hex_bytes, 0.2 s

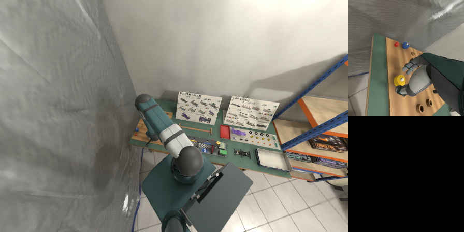R -220 1003 478, 2 100 1, -61 0 79, 46, tips 15 16 124, 24 77 125, 6 77 125. Base. Camera 1053, 0 81 59, 100 0 0

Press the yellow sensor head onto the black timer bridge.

8048018878007FD7F4846800800800800800800800800800800800800
